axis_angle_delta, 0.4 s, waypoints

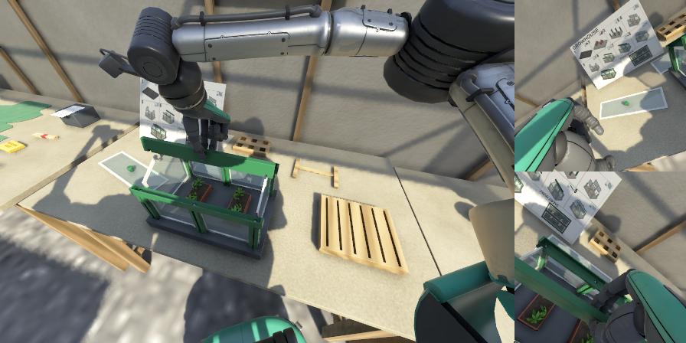R 481 10 244, -15 9 -98, 85 -49 -18, 8, tips 15 34 124, 24 56 126, 7 57 126, -10 42 56, -22 42 51. L 520 440 318, 0 0 -100, -94 34 0, 19, tips 15 -23 124, 15 -70 125, 7 -44 74, -10 -40 66, -21 -39 59. Base. Head -14 37. Camera 141 -22 494, 69 -20 -69, -25 -97 3

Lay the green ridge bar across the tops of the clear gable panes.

right position: 0.2 -0.2 -1.5; rotation: -0.07 0.87 -0.48 2.6; gripper: 0.0; thumb: 0.2 1.0 -0.3; index: -0.1 -0.6 -0.2; middle: -0.1 -0.6 -0.3; ring: 0.0 0.0 0.0; little: 0.0 0.0 0.0
left position: 0.0 0.0 0.0; gripper: 1.9; thumb: 0.0 0.0 -0.1; index: 0.0 0.0 0.0; middle: 0.0 0.0 0.0; ring: 0.0 0.0 0.0; little: 0.1 0.1 0.0
base: 0.0 0.0 0.0
